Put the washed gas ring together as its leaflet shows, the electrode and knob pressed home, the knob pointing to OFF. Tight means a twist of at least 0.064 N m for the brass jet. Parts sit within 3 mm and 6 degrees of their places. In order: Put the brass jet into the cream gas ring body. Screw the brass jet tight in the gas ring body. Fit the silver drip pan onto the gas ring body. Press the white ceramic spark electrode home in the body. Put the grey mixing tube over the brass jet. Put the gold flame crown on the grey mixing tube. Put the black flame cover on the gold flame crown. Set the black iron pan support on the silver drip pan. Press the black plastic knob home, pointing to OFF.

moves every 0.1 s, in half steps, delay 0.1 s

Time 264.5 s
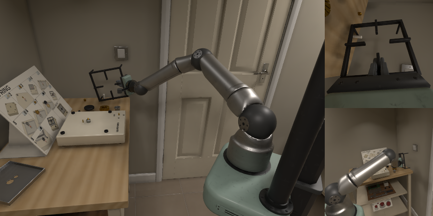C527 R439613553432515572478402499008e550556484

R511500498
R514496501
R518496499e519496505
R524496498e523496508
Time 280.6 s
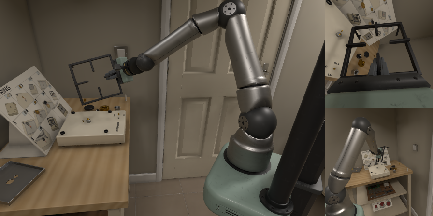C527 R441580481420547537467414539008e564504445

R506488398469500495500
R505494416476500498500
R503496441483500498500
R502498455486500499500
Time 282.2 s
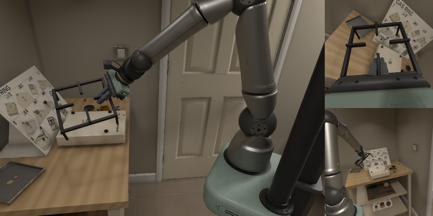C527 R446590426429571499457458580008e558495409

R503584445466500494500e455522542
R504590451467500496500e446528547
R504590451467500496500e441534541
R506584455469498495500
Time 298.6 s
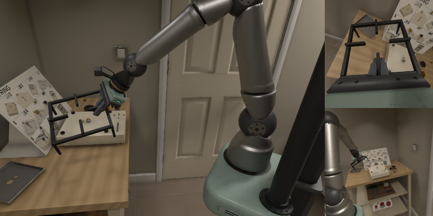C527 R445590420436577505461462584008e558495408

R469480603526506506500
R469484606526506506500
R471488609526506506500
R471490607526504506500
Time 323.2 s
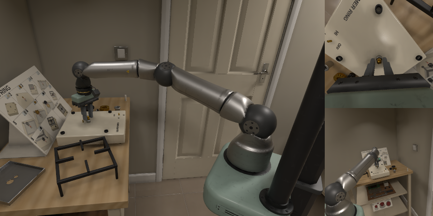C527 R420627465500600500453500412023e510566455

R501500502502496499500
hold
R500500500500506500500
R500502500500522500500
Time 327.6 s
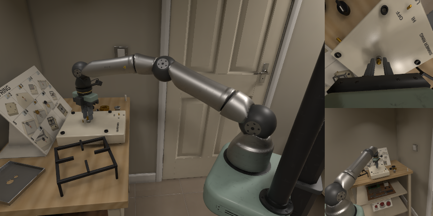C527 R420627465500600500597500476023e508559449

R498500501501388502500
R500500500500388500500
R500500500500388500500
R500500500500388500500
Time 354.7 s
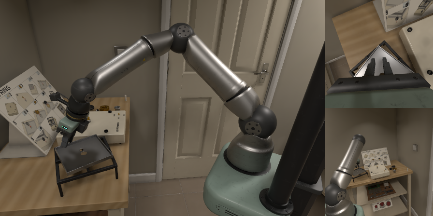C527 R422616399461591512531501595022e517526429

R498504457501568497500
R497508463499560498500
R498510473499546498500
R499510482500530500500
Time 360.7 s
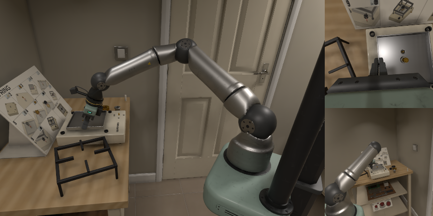C527 R421628446461592497487498599003e528544463

R500506500
hold
hold
R500502500
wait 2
R500504500500500500519
hold
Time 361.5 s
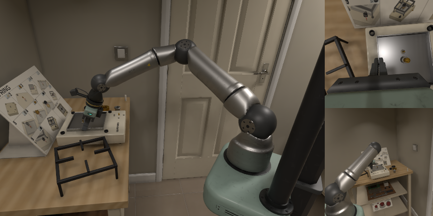C527 R421629446461592497487497599003e528544463

hold
hold
hold
hold
R500492500
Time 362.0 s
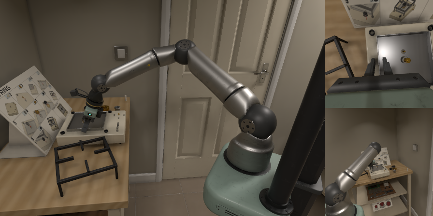C527 R421630446461592497486497599022e528544463

R502484503500502500500
R506476515500506500500
R512470528499510503500e521486509
R515468549499516503500e529484514
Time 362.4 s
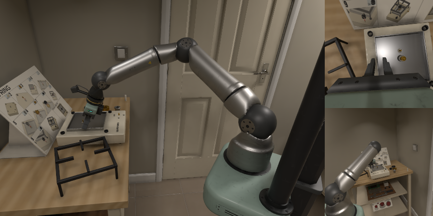C527 R423625449460592499491497600022e531542464

R520470571499522503507
R524480590500526504500
R528488604500528504500
R526492610500528504500
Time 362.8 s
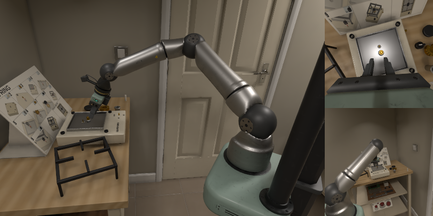C527 R428620468458590506510498599029e538538468

R526496610500528504500
R528500609501528506500
R530506608501528506500
R531510609500528504500
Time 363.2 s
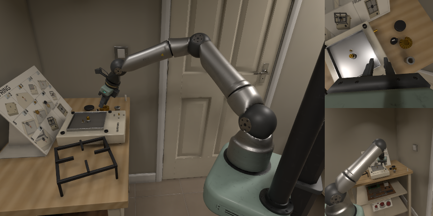C527 R434620493457589516532499595029e544539472

R528510609500528504500
R528510609503530505500
R530512608503528505500
R530512608502528503500
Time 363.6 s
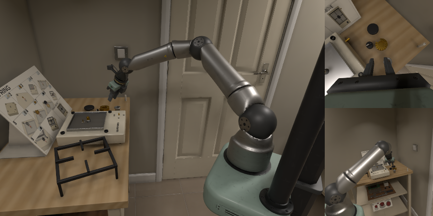C527 R439622517458587526552500586029e546543476

R531512609502528503500
R527512607505528504500
R530512608505528504500
R526512598502526503500
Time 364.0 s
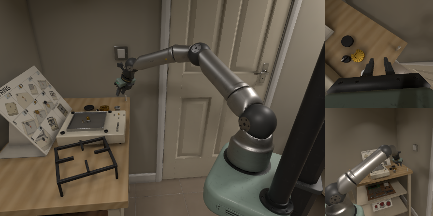C527 R446625542462585536569500572029e545552480

R522516586504522502500
R515516565504516502500
R510514545503512501500
R505512525
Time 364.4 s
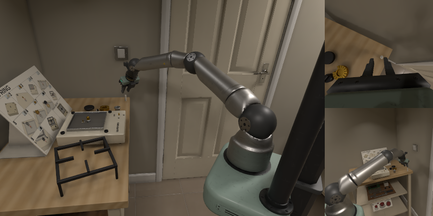C527 R449629558466584542578500562029e541561481

R500508507501502502500
R499504503
hold
hold
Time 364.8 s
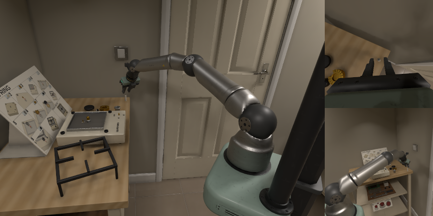C527 R449630559466584543579500562029e541562481

hold
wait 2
R500504500
R498508501
R497514502
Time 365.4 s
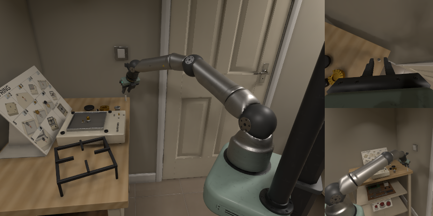C527 R449631559466584543579500562029e541563481

R495518503
R496522505
R496524505
R496522505
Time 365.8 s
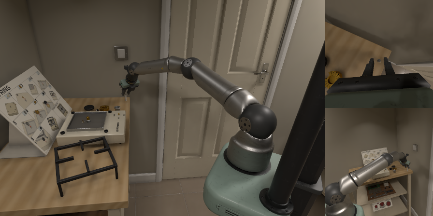C527 R448635560466584543579500562029e539567481

R496520505
R496518505
R498516504
R499512503
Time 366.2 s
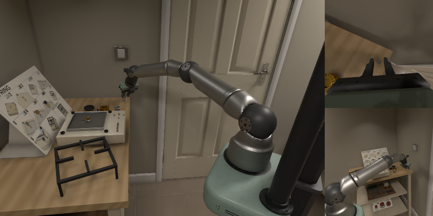C527 R447639561466584543579500562029e537571481

R499508503
hold
hold
R500500500499500498472
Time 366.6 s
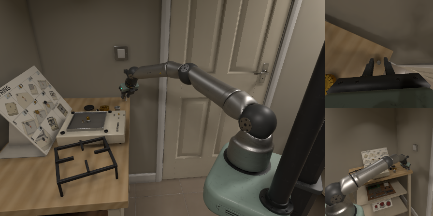C527 R447640561466584543579500562029e537572481

R500500500
R499500498500500500500
hold
hold
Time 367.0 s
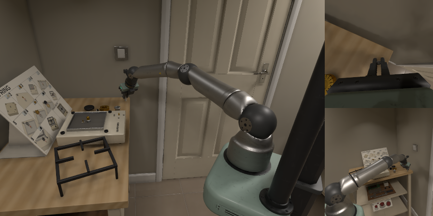C527 R447640561467584543579500562010e536572481

hold
R500494500
R499488498
R497478490500498500500
R491468477500496500500
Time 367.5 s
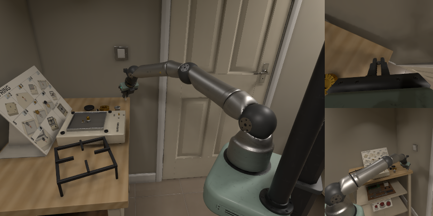C527 R447638560466584543578500562010e537570481

R487458457500494500500
R480452442500490500500
R474450427500488500500
R471450418500486500500
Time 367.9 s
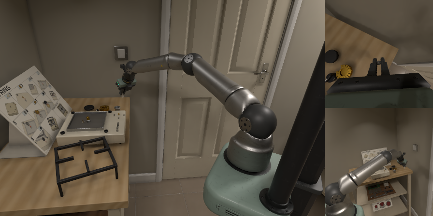C527 R443628547463584540574500567010e540557479

R471450413500484500500
R471450413499486498500
R470452411497486499500
R466458409498484501500
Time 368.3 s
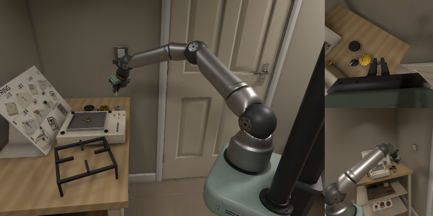C527 R436616528459584536566500575010e542544474

R469470410500486500500
R468482408500486500500
R467492406500486500500
R468502405500486500500
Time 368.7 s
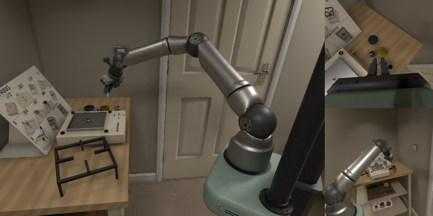C527 R430612507455584531557500582010e540537468

R467506403500486500500
R466506402498484501500
R466502402499484498500
R466502402499486498500
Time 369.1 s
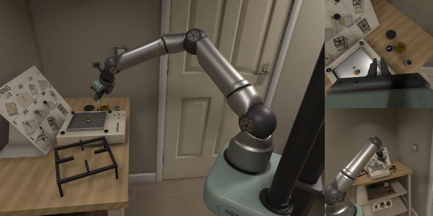C527 R423613485452584526547500588010e536533462

R468502408500488500500
R472504419500488500500
R480506438500490500500
R487510457500494500500
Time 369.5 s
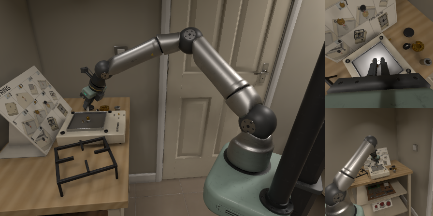C527 R417614466450584522539500592010e531532457

R491510477498496501500
R496508493
hold
R500500500
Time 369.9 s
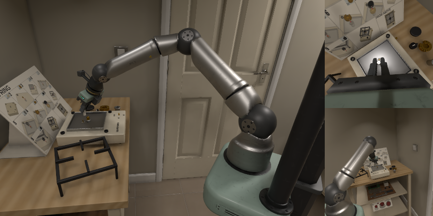C527 R416615463450584520538501593010e530533456

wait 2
R498504501
R494506501
R489512504
R487518505502500499500
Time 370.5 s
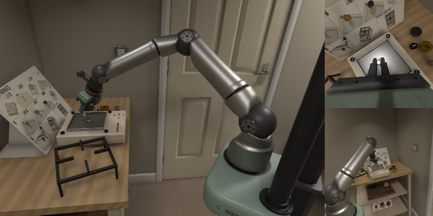C527 R414617464450584520538500593010e528534456

R487524505
R489526504
R493526504
R498522501
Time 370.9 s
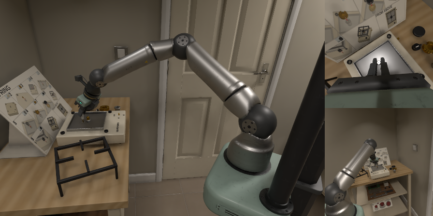C527 R412623465450584521538500593010e525538456

R500518500
R500516500
R500510500
R500506500
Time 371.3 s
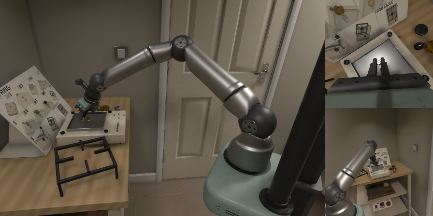C527 R412626465450584521538500593010e524539456

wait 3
R500506500
R500510500
R500516500499500498500
R500520500
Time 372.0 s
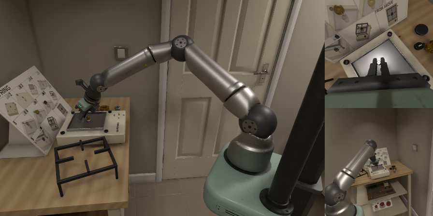C527 R412626465449584521538500593010e524540456

R500526500
R500528500
R500530500
hold
R500524500
